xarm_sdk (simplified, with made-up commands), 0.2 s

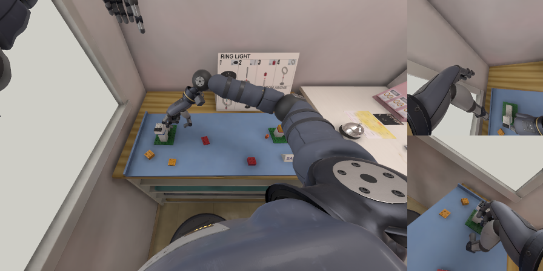R 510 -82 975, -19 9 -98, 29 96 4, 27, tips 16 18 106, 17 76 107, 6 43 74, -10 41 65, -22 40 58. L 649 -46 1311, 0 0 -100, -98 -18 0, 96, tips 15 12 123, 21 -106 124, 4 -106 125, -13 -107 122, -28 -104 102. Head -24 53. Camera 118 -30 1429, 55 -24 -80, -40 -92 0
right.set_servo_cartesian([509.8, -82.2, 974.6, 177.9, -11.8, 163.5])
right.set_gripper_position(239)
right.move_thumb(16.5, 17.5, 106.3)
right.move_index(16.6, 75.7, 107.4)
right.move_middle(6.3, 43.4, 74.1)
right.move_ring(-9.8, 41.0, 64.8)
right.move_little(-21.6, 39.6, 58.3)
left.set_servo_cartesian([649.1, -46.1, 1311.3, -179.9, 0.0, -79.8])
left.set_gripper_position(850)
left.move_thumb(15.0, 12.0, 123.1)
left.move_index(21.1, -105.7, 124.2)
left.move_middle(4.0, -106.2, 125.3)
left.move_ring(-12.6, -106.9, 121.5)
left.move_little(-28.2, -104.4, 102.2)
head.move(-23.6, 53.2)

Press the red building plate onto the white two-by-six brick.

right.set_servo_cartesian([494.1, -127.9, 956.2, 178.4, -5.8, 167.4])
right.set_gripper_position(235)
right.move_thumb(16.3, 17.4, 106.1)
right.move_index(16.6, 75.8, 107.4)
right.move_middle(6.3, 43.4, 74.2)
right.move_ring(-9.8, 40.0, 65.8)
right.move_little(-21.4, 39.6, 58.4)
left.set_servo_cartesian([649.4, -45.1, 1311.0, -179.9, 0.0, -79.7])
